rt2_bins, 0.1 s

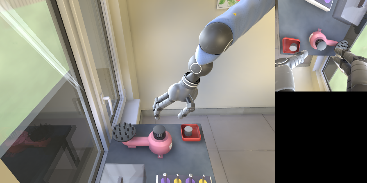R 683 -468 996, 39 -15 -91, 91 23 35, 84, tips 0 -54 176, 15 53 178, -15 53 178. Base. Camera 702 138 1510, 14 -83 -54, -99 -10 -11

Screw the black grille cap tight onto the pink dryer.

1 128 128 128 128 128 128 114 128 128 128 128 128 128 128 128 128 128 128 128
